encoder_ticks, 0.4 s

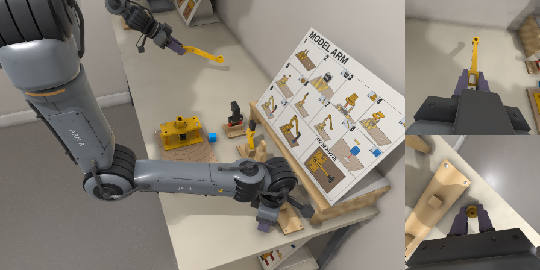R joints 2 1 13 83 -7 -85 -149, 432 -327 23, 0 0 -100, -60 -80 -1, 25. L joints 55 82 -122 115 27 -25 75, 392 398 155, 74 -9 -67, -12 -99 0, 22. Torso joints 567. Base. Camera 140 -680 793, 21 67 -71, 95 -30 1
2071,2057,2195,2995,1963,1079,357,25,2675,2983,664,3357,2357,1763,2904,22,567,0,0,2048

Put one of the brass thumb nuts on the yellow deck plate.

2072,2056,2189,2989,1988,1085,338,0,2680,2977,652,3352,2365,1764,2904,0,595,0,0,2048
